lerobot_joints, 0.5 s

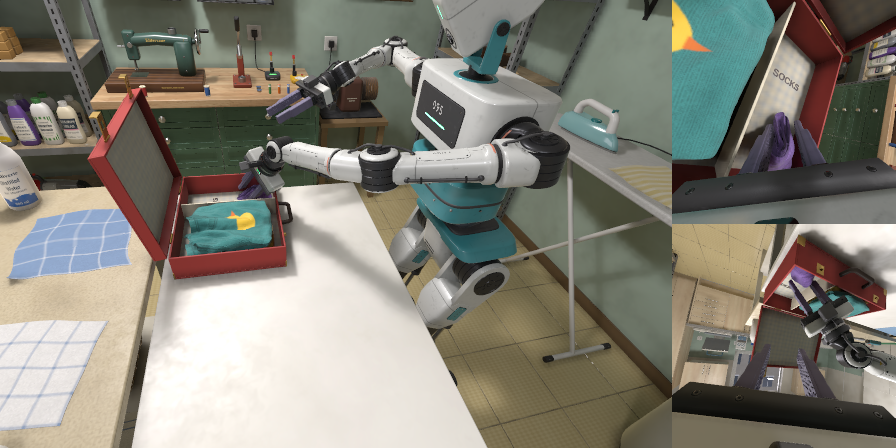R joints 80 98 -85 137 39 -25 -127, 499 -290 262, 88 33 -34, -35 94 1, 50. L joints 79 -16 -100 40 -97 41 93, 607 -225 39, 37 -48 -80, 42 -68 60, 38. Torso joints 345. Base. Camera 618 729 681, -24 -74 -63, -96 26 7
{"right_j1.pos": 79.7, "right_j2.pos": 97.5, "right_j3.pos": -84.7, "right_j4.pos": 137.3, "right_j5.pos": 38.5, "right_j6.pos": -24.6, "right_j7.pos": -126.7, "right_grip.pos": 39, "left_j1.pos": 79.1, "left_j2.pos": -16.5, "left_j3.pos": -100.0, "left_j4.pos": 39.8, "left_j5.pos": -96.6, "left_j6.pos": 40.6, "left_j7.pos": 93.2, "left_grip.pos": 30, "t1.pos": 344.7, "forward.pos": 0.0, "left.pos": 0.0, "turn_left.pos": 0.0}

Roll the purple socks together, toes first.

{"right_j1.pos": 79.7, "right_j2.pos": 97.5, "right_j3.pos": -84.7, "right_j4.pos": 137.3, "right_j5.pos": 38.6, "right_j6.pos": -24.6, "right_j7.pos": -126.8, "right_grip.pos": 39, "left_j1.pos": 80.6, "left_j2.pos": -14.7, "left_j3.pos": -100.2, "left_j4.pos": 43.6, "left_j5.pos": -97.3, "left_j6.pos": 41.2, "left_j7.pos": 95.8, "left_grip.pos": 33, "t1.pos": 344.7, "forward.pos": 0.0, "left.pos": 0.0, "turn_left.pos": 0.0}
